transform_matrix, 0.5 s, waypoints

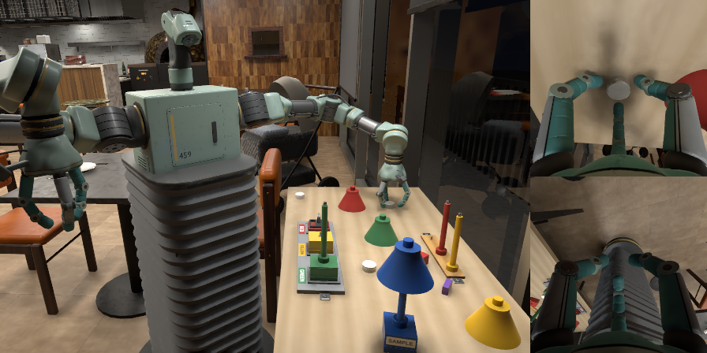R 354 -378 289, 0 0 -100, -99 -13 0, 33, tips 0 -25 147, 21 13 147, -21 12 147. L 264 654 21, 0 0 -100, -2 -100 0, 51, tips 0 34 146, 29 -17 147, -29 -17 147. Base. Camera 1052 -424 559, -78 53 -32, 57 82 -3
right matrix: 0.127 -0.992 0.001 0.354 -0.992 -0.127 -0.001 -0.378 0.001 -0.001 -1.000 0.289; gripper: 0.033; thumb: 0.000 -0.025 0.147; index: 0.021 0.013 0.147; middle: -0.021 0.012 0.147
left matrix: 1.000 -0.022 -0.002 0.264 -0.022 -1.000 0.000 0.654 -0.002 0.000 -1.000 0.021; gripper: 0.051; thumb: 0.000 0.034 0.146; index: 0.029 -0.017 0.147; middle: -0.029 -0.017 0.147
base: 0.000 0.000 0.000

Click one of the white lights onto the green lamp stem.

right matrix: 0.127 -0.992 0.000 0.354 -0.992 -0.127 0.000 -0.378 0.000 0.000 -1.000 0.289
left matrix: 1.000 -0.022 0.002 0.265 -0.022 -1.000 0.001 0.652 0.002 -0.001 -1.000 0.017; thumb: 0.000 0.033 0.147; index: 0.029 -0.018 0.146
